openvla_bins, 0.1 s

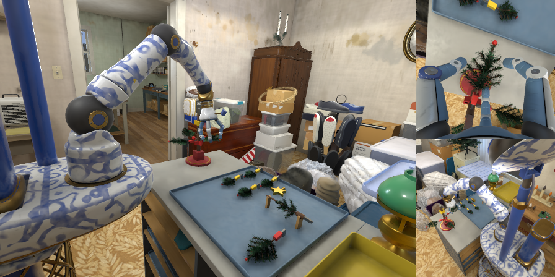R 16 -1 990, 14 98 12, -91 17 -37, 75, tips 0 -47 146, 38 22 147, -40 23 146. Base. Camera 456, 5 -95 -29

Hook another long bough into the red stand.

127 130 129 128 128 128 108 128 128 128 128 128 128 128 128 128 128 128 128
